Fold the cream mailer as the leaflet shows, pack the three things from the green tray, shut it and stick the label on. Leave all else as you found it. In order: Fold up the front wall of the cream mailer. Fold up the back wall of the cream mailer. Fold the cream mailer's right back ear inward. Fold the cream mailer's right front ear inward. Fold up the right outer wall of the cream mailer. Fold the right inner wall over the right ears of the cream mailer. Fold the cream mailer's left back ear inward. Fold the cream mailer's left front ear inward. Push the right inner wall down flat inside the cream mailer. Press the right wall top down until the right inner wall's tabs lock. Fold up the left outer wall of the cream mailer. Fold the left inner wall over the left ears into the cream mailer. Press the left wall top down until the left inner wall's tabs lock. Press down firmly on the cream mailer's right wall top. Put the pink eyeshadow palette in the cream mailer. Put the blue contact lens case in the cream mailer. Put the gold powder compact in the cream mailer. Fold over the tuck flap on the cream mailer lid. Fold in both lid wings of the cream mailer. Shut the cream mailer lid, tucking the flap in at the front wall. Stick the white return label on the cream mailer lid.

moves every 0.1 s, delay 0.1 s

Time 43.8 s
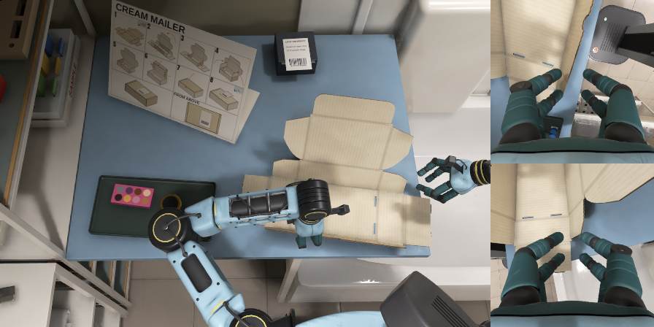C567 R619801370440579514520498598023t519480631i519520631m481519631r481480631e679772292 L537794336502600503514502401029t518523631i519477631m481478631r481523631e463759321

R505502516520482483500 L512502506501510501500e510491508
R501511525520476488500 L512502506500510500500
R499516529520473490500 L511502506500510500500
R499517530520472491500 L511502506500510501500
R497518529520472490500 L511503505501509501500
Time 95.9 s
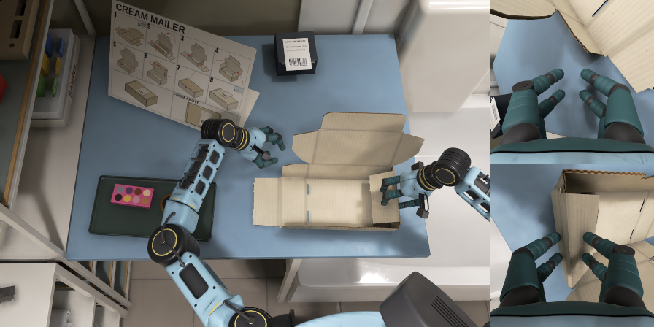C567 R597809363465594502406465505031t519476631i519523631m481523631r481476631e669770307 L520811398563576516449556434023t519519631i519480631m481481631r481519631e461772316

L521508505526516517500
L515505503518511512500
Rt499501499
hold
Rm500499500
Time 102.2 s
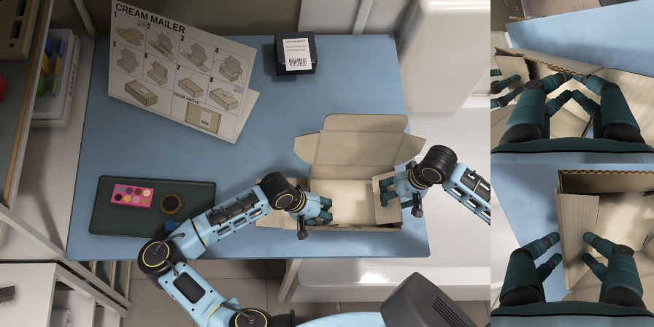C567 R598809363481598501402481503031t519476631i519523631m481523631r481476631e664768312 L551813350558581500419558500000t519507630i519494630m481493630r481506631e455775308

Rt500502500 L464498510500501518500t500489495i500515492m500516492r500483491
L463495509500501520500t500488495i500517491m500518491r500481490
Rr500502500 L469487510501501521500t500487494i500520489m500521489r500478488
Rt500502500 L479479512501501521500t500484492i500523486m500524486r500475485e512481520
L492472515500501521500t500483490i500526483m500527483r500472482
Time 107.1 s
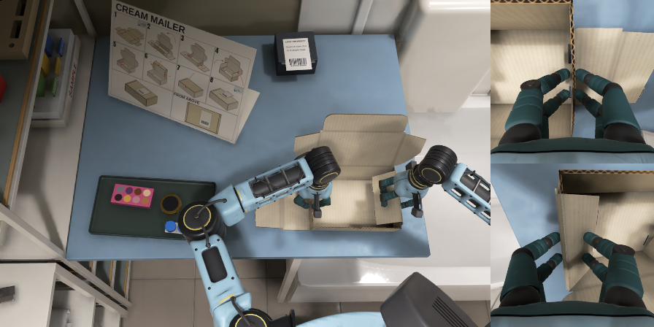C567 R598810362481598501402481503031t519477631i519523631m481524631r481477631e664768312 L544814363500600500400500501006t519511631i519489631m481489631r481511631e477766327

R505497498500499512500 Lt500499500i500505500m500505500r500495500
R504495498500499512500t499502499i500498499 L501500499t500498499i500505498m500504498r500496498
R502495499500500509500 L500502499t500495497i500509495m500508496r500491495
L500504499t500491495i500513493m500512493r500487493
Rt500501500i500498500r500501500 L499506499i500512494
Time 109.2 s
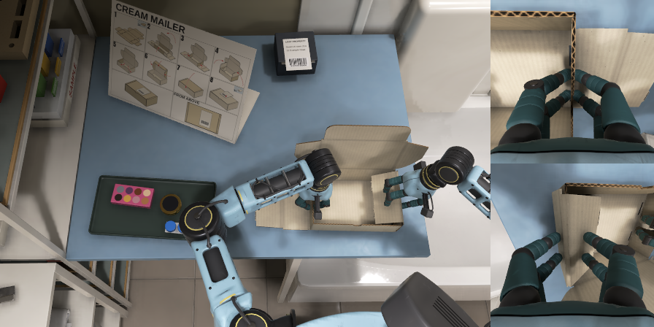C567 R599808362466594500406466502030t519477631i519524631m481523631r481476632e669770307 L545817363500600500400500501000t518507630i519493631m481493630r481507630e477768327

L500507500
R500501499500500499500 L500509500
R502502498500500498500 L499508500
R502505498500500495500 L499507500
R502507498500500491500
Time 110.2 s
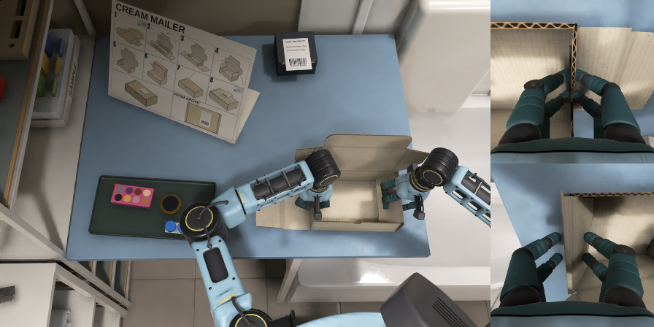C567 R600812362484599500401484501031t519477631i519524631m481524631r481476632e665769311 L545819363500600500400500502000t518507630i519493631m481493630r481507630e477768327

hold
Rm500499499
hold
R500501500
R500501500500500499500t500505500r500506500
R501500500500500496500m500500501
R502499501500501493500t500505500m500500501r500506500
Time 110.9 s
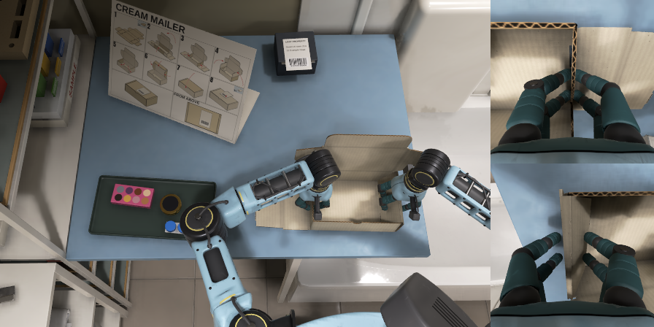C567 R599814362489599500401489501030t519478631i519524631m481524631r481477632e663770313 L545819363500600500400500502000t518507630i519493631m481493630r481507630e477768327

R502500501499501492500t500505500r500506499
R502500500500500493500t500505500i500499500r500506500 Lt501493498i499512494m499511495r499489495
R502500500500500495500t500505500r500506500
R502501500500500496500t500505500r500505500
Rt500504499i500493498m500492498r500506498
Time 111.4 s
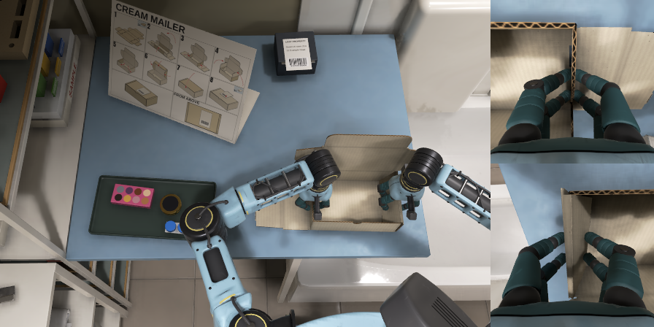C567 R600814362498600500400498502023t519486631i519525632m481526632r481486632e661769315 L545819363500600500400500502000t518508631i519494630m481493630r481507631e477768327

Rt500511494i500478492m500477492r500518491
R500500500t500518490i500466485m500466484r500527483
Rt500519489i500469484m500469484r500529481
R499499499t500515492i500478489m500477488r500525484
Li499511495m499511495r499489495
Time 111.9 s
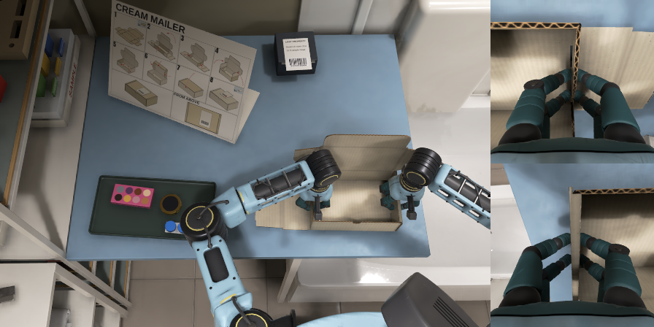C567 R601814362501600500400501502003t519493628i519513628m481513628r481494628e660768315 L545819363500600500400500502000t518508631i519494630m481493630r481507631e477768327

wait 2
R499501499t500510495i500483492m500483492r500519489
R499502499t500507497i500487495m500487495r500516492
R499503499t500505498i500490496m500490496r500513494
R499503500t500504498i500492497m500492497r500511494
R498503500t500504498i500494497m500493497r500510495
R498503500t500503499i500495498m500494498r500509496
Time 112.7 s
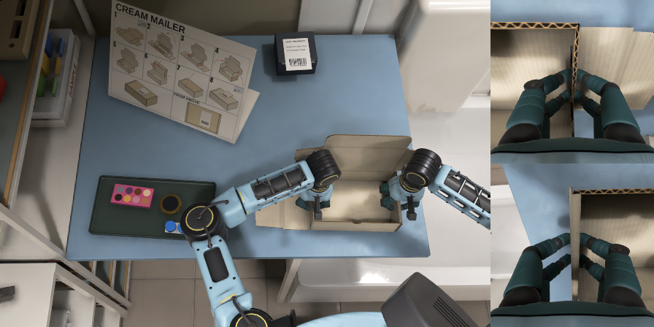C567 R601815362500600500400500502004t519493628i519514629m481514629r481493629e660769315 L545819363500600500400500502000t518508631i519494630m481493630r481507631e477768327

Rm500495498r500508496
R499503500t500503499i500496499m500496498
Ri500497499m500496499
Rm500497499r500507497
Rt500502499
Ri500498499m500497499r500505498
R498503499t500501500i500499500m500499500r500502500
Rt500499500i500501500m500501500r500499500
Rt500498500m500502500r500499500 Lt501492496i499510495m499511495r499489495
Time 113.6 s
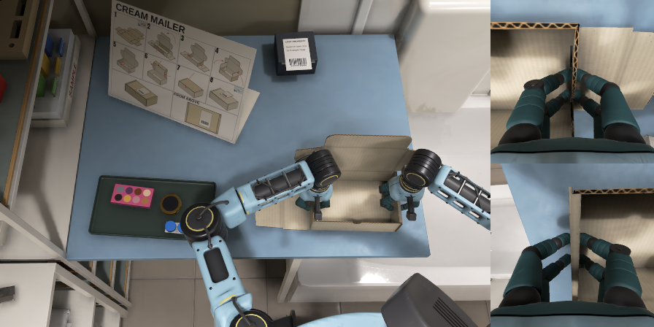C567 R601815362500600500400500502006t519492629i519515629m481515629r481492629e660769315 L545819363500600500400500502000t518508631i519494630m481493630r481507631e477768327

Rt500499500i500501500
R499501500
Rm500498500 Li499511495m499511495r499489495
Ri500498500m500496500
Ri500496500r500501499
Rm500497500
Rm500497499
Ri500497499m500497499
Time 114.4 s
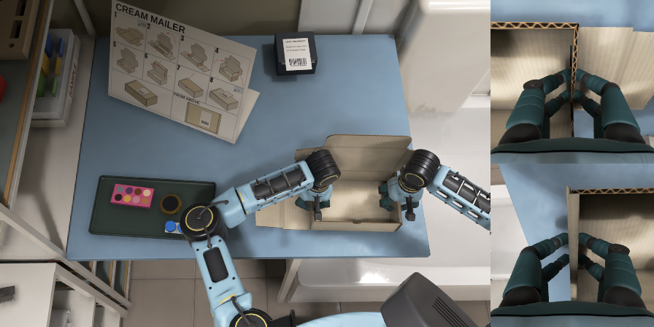C567 R601816362500600500400500502007t519490629i519514629m481514629r481490629e660769315 L545819363500600500400500502000t519507630i519493630m481493630r481507631e477768327

Rt500501499i500496499m500496499r500502499
hold
Rm500496499
Rt500502500r500503499
Ri500496499
R501500500i500496498
Rt500502499m500496498
Rr500503499
Ri500495498
Rm500495498r500503499
hold
Rt500492500i500502499m500502499r500493500
R500499500t500488501i500505500m500505500r500489501
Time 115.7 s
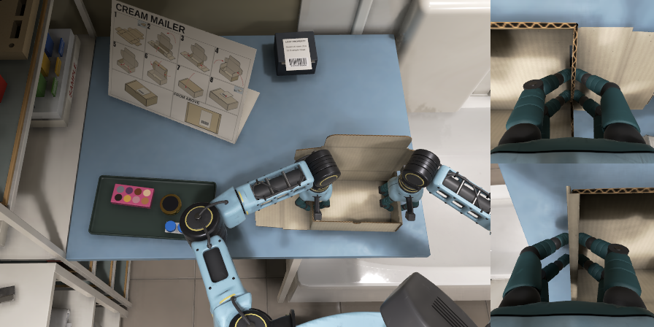C567 R601816362501600500400501502006t519490629i519513629m481513629r481491629e660769315 L545819363500600500400500502000t519507630i519493630m481493630r481507631e477768327

Rt500487502i500507501m500507501r500487502
Rt500493502i500507502m500507502r500491502
hold
Rt500500501
R499499499i500502501
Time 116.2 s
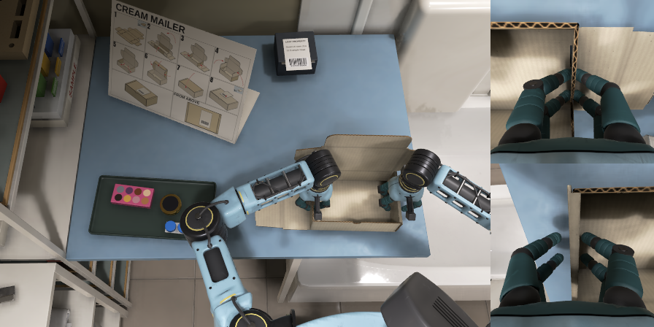C567 R601816362501600500400501502028t519477631i519521630m481522630r481478631e660769315 L545819363500600500400500502000t519507630i519493630m481493630r481507631e477768327

hold
R500499499
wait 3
R499491500t500503499i500497499m500498499r500503499
R498482499t500508498i500488497m500489497r500512497
R498475499t500503499i500495499m500496499r500504499
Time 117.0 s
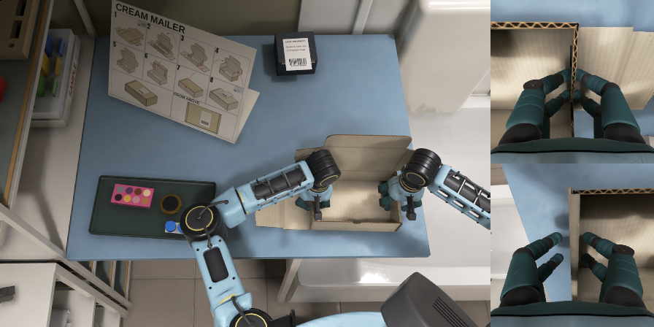C567 R601814362500600500400500502026t519479631i519521631m481521630r481479630e660769315 L545819363500600500400500502000t519507630i519493630m481493630r481507631e477768327

R499472499t500508497i500487496m500488496r500512496
R499472500t500497501i500505502m500504502r500496502e500486504
R499474500i500506502
R500483500i500508503m500507503
R500492500i500504501
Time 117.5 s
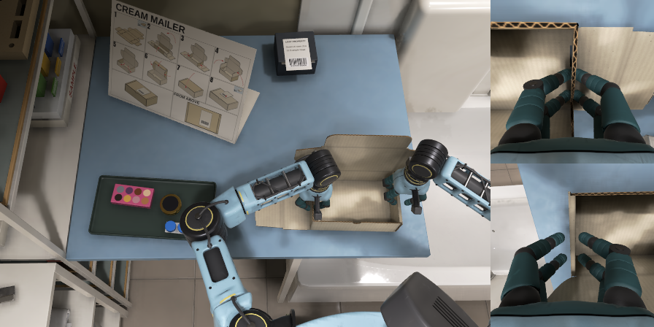C567 R601802362500600500400500502021t519481630i519518631m481518630r481482630e660764317 L545819363500600500400500502000t519507630i519493630m481493630r481507631e477768327

hold
Rr500499500
hold
R500499499t500504500i500495500m500495500r500505500
R500498499r500505500
R501496499t500504500i500495500m500495500r500505500
Rt500504500i500495500m500495500r500505500
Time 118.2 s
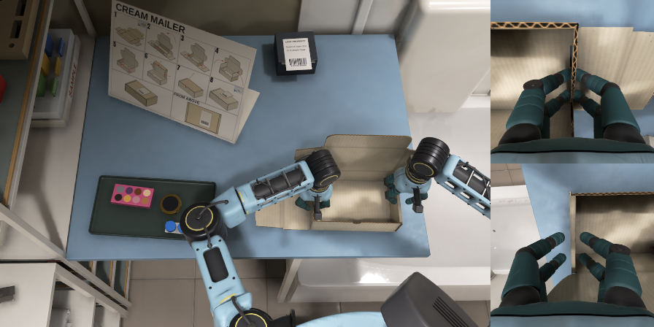C567 R601801362501600500400501502018t519483631i519518631m481517631r481483631e660763317 L545819363500600500400500502000t519507630i519493630m481493630r481507631e477768327

R502499500t500504500i500495500m500495500r500505500
R502502500t500504500i500495500m500495500r500505500
R503503500t500504500i500495500m500495500r500505500
R502505499t500504500i500495500m500495500r500505500
R502507499t500504500i500495500m500495500r500505500
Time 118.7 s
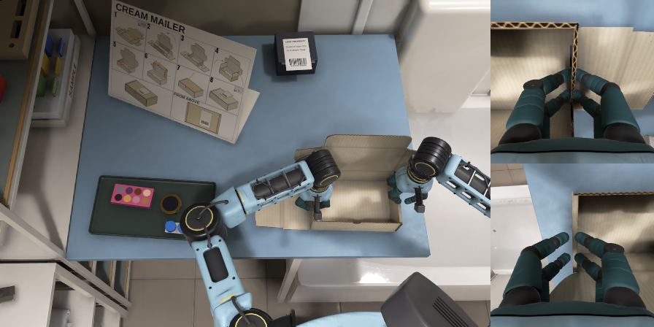C567 R602801362500600500400500502006t519489631i519511631m481510631r481490631e661763317 L545819363500600500400500502000t519507630i519493630m481493630r481507631e477768327

R501509499t500504500i500495500m500495500r500505500
R500510500t500504500r500503500
R500511500t500502499i500496498m500495498r500505498
R500514500t500504499i500495498m500494498r500508497
R501516500t500504498i500495498
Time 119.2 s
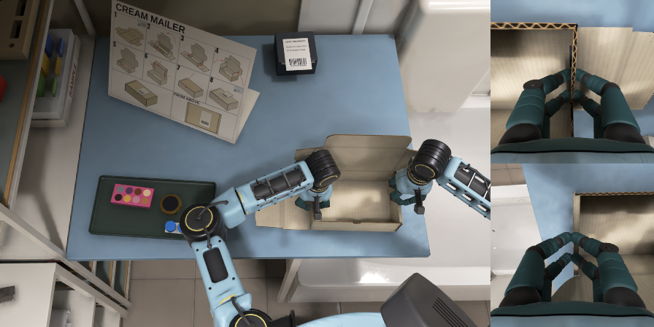C567 R602803362500600500400500502000t519492631i519505631m481505631r481492632e661764316 L545819363500600500400500502000t519507630i519493630m481493630r481507631e477768327

R502517500
R503517500t500504498i500497500m500498499
Ri500499501r500509496
R499512500500500500500t500505498i500501501
Rm500501501
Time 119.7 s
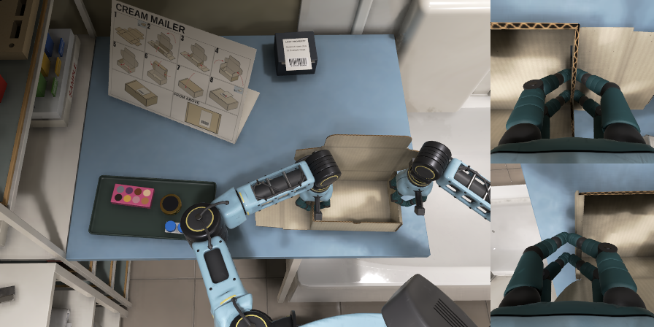C567 R603806362500600500400500502000t519489632i519500628m481500628r481490633e661765316 L545819363500600500400500502000t519507630i519493630m481493630r481507631e478768327

R496507499r500509496
Rt500505498m500502501
Ri500503501
Rr500508496
Rt500505498m500503501
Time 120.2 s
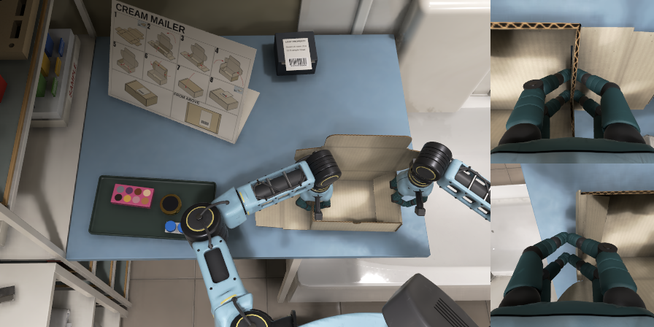C567 R603806362500600500400500502000t519489632i519500627m481500627r481490633e662765315 L545819363500600500400500502000t519507630i519493630m481493630r481507631e477768327

Rt500504498i500504501
R496505499i500504502
R495499499t500502499i500507502m500506502r500505497
R495491499t500498500i500512504m500511504r500499499 Lt500492497i500510496r500488494
R494481500t500496501i500514504m500514504r500495500
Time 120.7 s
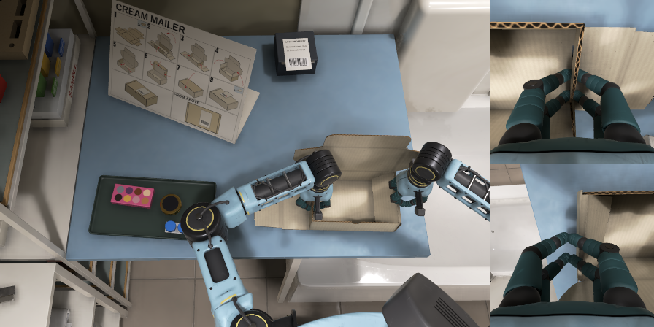C567 R603806362500600500400500502000t519489631i519502627m481502627r481490632e662765315 L545819363500600500400500502000t519507630i519493630m481493630r481507631e477768327

R494473499i500513503m500513503e497485506
R496479499t500498500i500508502m500508502r500497500e498486505
Rt500500499i500502501m500502501
Rt500501499i500499500m500499500r500501499
R500499500t500502500i500498500m500498500
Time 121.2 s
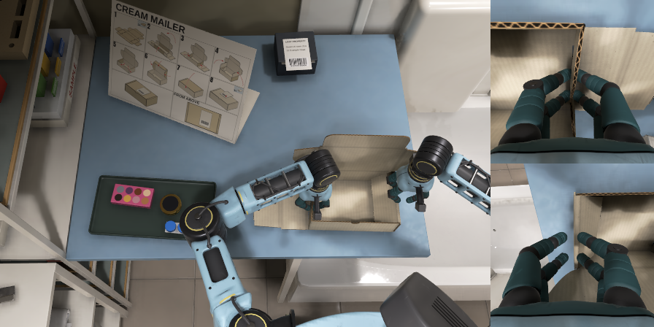C567 R601798362500600500400500502013t519486631i519515631m481515631r481486632e661761317 L545819363500600500400500502000t519507630i519493630m481493630r481507630e477768327

Rr500501500
Rt500493500i500507500m500507500r500492500
R497501499t500491500i500509500m500509500r500491500
R495503499500501501500
R495504500500501503500i500504500m500504500
R497505500500500506500i500501500m500501500r500499500
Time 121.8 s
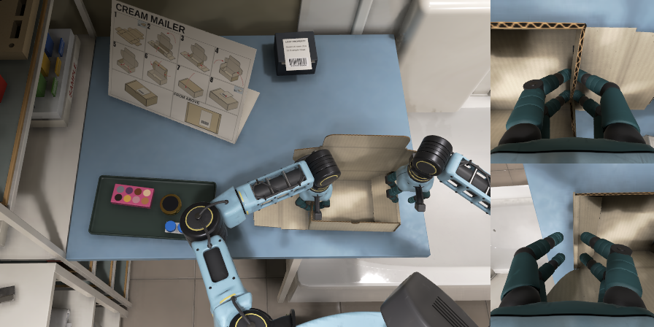C567 R601799362500600500400500502025t519479631i519521631m481521631r481479631e661761317 L545819363500600500400500502000t519507630i519493630m481493630r481507630e477768327

R499508500500500509500
R500512499500500510500t500501500
R499515499501500509500
R499518499501500507500
R498520500500500502500
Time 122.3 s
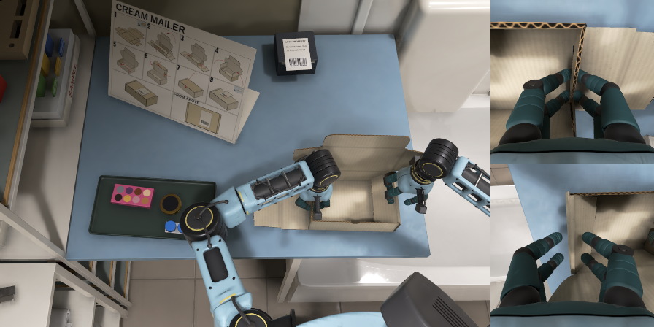C567 R600802362489599500401489503027t519478631i519522631m481522631r481478631e664764314 L545819363500600500400500502000t519507630i519493630m481493630r481507630e477768327

R498520500500500498500
R497520500500500494500
R498518499500500493500
R499513499i500499500m500499500
hold
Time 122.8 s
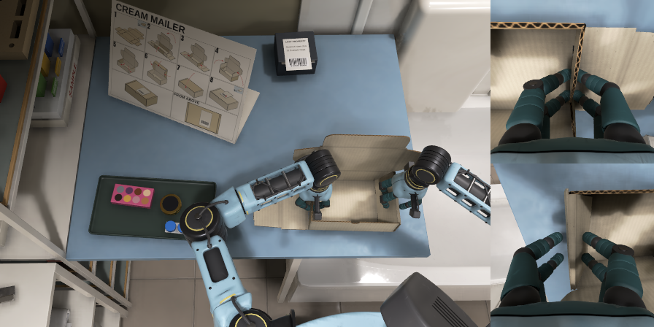C567 R599811362491600500400491502027t519479631i519522631m481522631r481478631e663767314 L545819363500600500400500502000t519507630i519493630m481493630r481507630e477768327

R500502500500500499500
Rm500498500
hold
R500501499t500505500i500499500m500499500r500505500
R500501499500500498500i500501500m500501500
